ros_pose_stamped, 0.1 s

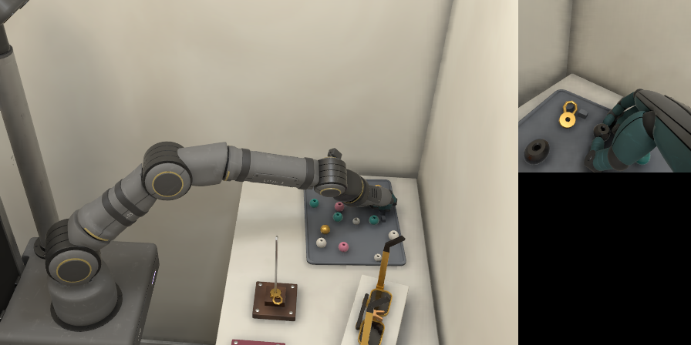R 663 213 826, 1 47 -88, 100 -2 0, 11, tips 14 22 91, 15 55 92, 5 37 62. Base. Camera 489 -868 1824, -6 76 -65, 100 7 0
pose: {position: {x: 0.6633, y: 0.2129, z: 0.8262}, orientation: {x: -0.694, y: -0.678, z: -0.171, w: 0.170}}
gripper: {position: 0.0109}
thumb: {thumb_x: 0.0144, thumb_y: 0.0222, thumb_z: 0.0907}
index: {index_x: 0.0147, index_y: 0.0546, index_z: 0.0918}
middle: {middle_x: 0.0055, middle_y: 0.0368, middle_z: 0.0619}
base: {forward: 0.0000, left: 0.0000, turn_left: 0.000}

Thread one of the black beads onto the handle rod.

gripper: {position: 0.0056}
thumb: {thumb_x: 0.0147, thumb_y: 0.0261, thumb_z: 0.0907}
index: {index_x: 0.0147, index_y: 0.0506, index_z: 0.0918}
middle: {middle_x: 0.0055, middle_y: 0.0369, middle_z: 0.0617}
base: {forward: 0.0001, left: 0.0001, turn_left: -0.001}
